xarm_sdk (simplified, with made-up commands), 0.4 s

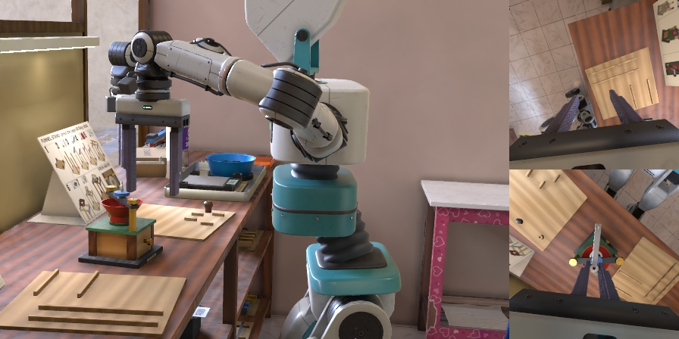R 500 -48 242, 0 -1 -100, -37 93 -1, 20. L 370 370 273, 0 0 -100, 97 -24 0, 75. Base. Camera 170 1712 573, 1 -98 -19, -100 -1 3
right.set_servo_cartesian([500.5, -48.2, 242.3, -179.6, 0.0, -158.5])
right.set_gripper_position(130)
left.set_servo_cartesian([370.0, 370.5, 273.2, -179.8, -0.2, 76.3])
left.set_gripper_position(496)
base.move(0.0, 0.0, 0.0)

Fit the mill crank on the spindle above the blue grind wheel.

right.set_servo_cartesian([505.6, -36.3, 219.2, -179.9, 0.0, -162.3])
right.set_gripper_position(54)
left.set_servo_cartesian([370.0, 370.2, 273.2, -179.8, -0.1, 76.3])
base.move(-0.2, -0.1, 0.0)
